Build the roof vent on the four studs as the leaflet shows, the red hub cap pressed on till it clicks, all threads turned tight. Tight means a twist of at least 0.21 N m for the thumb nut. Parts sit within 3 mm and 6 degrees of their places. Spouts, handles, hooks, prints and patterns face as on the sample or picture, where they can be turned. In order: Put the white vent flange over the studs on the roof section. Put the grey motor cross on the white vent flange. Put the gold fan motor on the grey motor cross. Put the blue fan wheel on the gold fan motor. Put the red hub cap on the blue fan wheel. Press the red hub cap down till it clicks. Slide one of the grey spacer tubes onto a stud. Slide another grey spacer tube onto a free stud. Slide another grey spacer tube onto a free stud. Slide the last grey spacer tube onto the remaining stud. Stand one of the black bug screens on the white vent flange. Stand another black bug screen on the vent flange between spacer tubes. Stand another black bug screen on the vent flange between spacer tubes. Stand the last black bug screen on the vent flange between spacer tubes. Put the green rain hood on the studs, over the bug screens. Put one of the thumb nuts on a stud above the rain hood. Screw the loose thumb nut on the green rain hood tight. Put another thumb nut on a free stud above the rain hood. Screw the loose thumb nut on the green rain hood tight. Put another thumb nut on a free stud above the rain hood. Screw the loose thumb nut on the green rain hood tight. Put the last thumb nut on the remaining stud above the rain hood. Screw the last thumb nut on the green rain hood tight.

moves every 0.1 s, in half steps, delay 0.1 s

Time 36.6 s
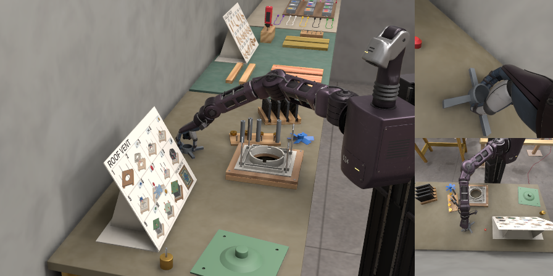C525 R484732722500600500407500537039t514512605i518564606m503564606r492533556l482533550e563658697

Rt502516497m500491498
Rt501518496m501490497
Rt500520496m501489496
Rt500523495m501488496
hold
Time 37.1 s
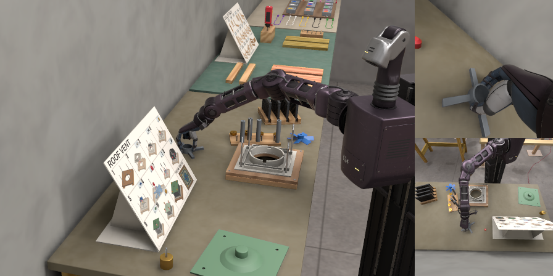C525 R484732722500600500407500537037t515513605i518563606m504562606r492533556l482533550e563658697

hold
R504484497
R503468495
R509438493500498500500
R518414489500494500500
R538400482500488500500
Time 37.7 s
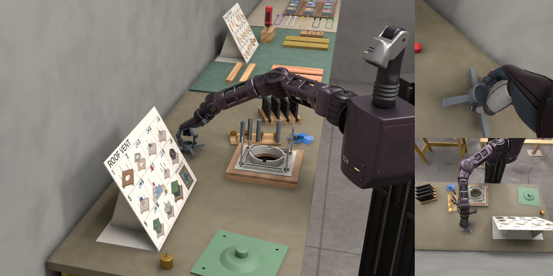C525 R484727722500600500407500537037t515513605i518563606m504562606r492533556l482533550e566656698

R555398475500480500500
R570404467500474500500
R581414463500470500500
R588424458500466498500
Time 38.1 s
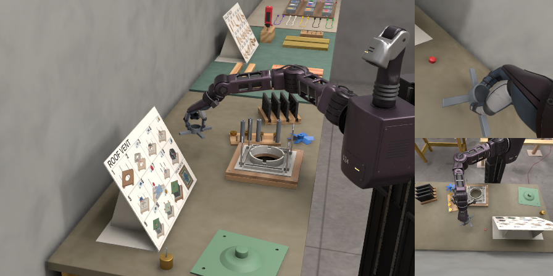C525 R493707718500600500403500526037t515513605i518563606m504562606r492533556l482533550e583656706

R594432457500464498500
R598440452498462498500
R600446452498462498500
R603452449498460498500e587502498
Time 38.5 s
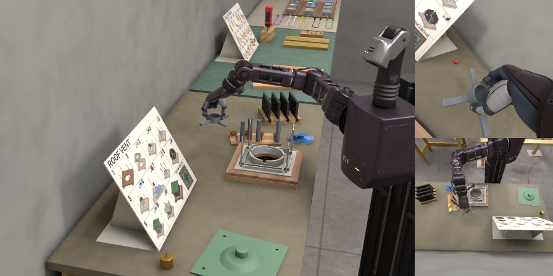C525 R511694710500600501400500503037t515513605i518563606m504562606r492533556l482533550e600661708

R605460449500460498500e586484494
R607472449500458498500e591470490
R609484448498456498500e594466483
R607508449498458498500e596484477
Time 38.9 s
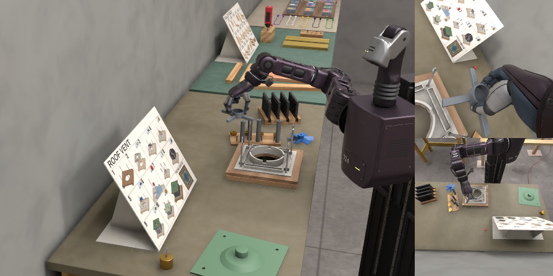C525 R532686701499600501403500477037t515513605i518563606m504562606r492533556l482533550e618659707

R600534452498462498500
R581566459498468498500
R558590469498476498500
R535600478498484498500
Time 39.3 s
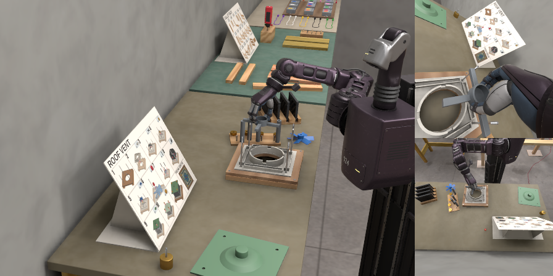C525 R552691693500600501412500453037t515513605i518563606m504562606r492533556l482533550e636660702

R520596487e520536483
R509574493500496500500
R501548496
R500524498
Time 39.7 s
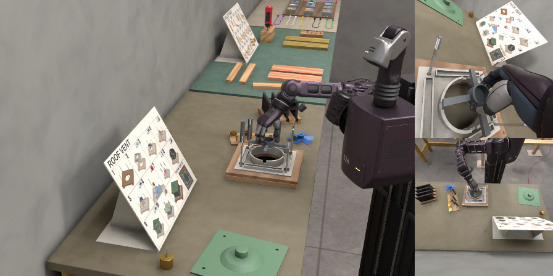C525 R557710690500600500415500447037t515513605i518563606m504562606r492533556l482533550e641666698

hold
hold
hold
hold
hold
